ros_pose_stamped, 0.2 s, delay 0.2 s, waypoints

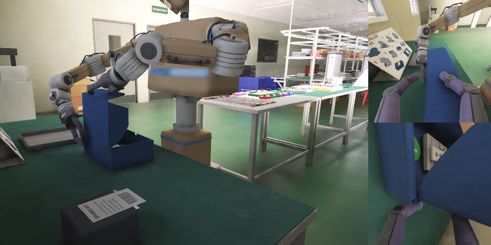R 477 -60 866, -4 80 -60, 5 60 80, 4, tips 0 -11 146, 0 10 146. L 443 58 1059, -1 -92 -39, -100 2 -1, 41, tips 0 29 146, 0 -28 147. Base. Camera 815 895 1159, -65 -73 -23, -75 66 1
right_pose: {position: {x: 0.4767, y: -0.0596, z: 0.8665}, orientation: {x: -0.013, y: -0.894, z: -0.446, w: 0.029}}
right_gripper: {position: 0.0045}
right_thumb: {thumb_x: 0.0000, thumb_y: -0.0110, thumb_z: 0.1458}
right_index: {index_x: 0.0000, index_y: 0.0101, index_z: 0.1462}
left_pose: {position: {x: 0.4434, y: 0.0578, z: 1.0589}, orientation: {x: 0.583, y: -0.595, z: 0.389, w: 0.393}}
left_gripper: {position: 0.0409}
left_thumb: {thumb_x: 0.0000, thumb_y: 0.0293, thumb_z: 0.1461}
left_index: {index_x: 0.0000, index_y: -0.0282, index_z: 0.1469}
base: {forward: 0.0000, left: 0.0000, turn_left: 0.000}

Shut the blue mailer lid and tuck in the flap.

right_pose: {position: {x: 0.4702, y: -0.0558, z: 0.8668}, orientation: {x: -0.011, y: -0.894, z: -0.446, w: 0.038}}
right_gripper: {position: 0.0047}
right_thumb: {thumb_x: 0.0000, thumb_y: -0.0109, thumb_z: 0.1456}
right_index: {index_x: 0.0000, index_y: 0.0103, index_z: 0.1462}
left_pose: {position: {x: 0.4185, y: 0.0592, z: 1.0406}, orientation: {x: 0.579, y: -0.602, z: 0.380, w: 0.397}}
left_gripper: {position: 0.0407}
left_thumb: {thumb_x: 0.0000, thumb_y: 0.0305, thumb_z: 0.1468}
left_index: {index_x: 0.0000, index_y: -0.0281, index_z: 0.1470}
